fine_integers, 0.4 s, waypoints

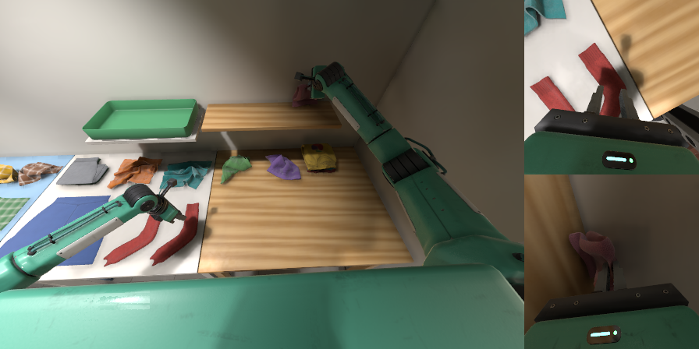R 908 -257 425, 85 0 -53, 53 0 85, 8. L 462 318 123, 18 -17 -97, -65 -76 1, 31. Base. Head -3 52. Camera 132 -2 792, 62 -3 -79, -5 -100 0
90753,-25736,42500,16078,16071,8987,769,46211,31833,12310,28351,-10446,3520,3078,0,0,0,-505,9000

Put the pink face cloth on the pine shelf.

82787,-25806,38386,16325,16306,8738,487,46200,31817,12322,28361,-10452,3522,3078,3,0,0,-507,9000
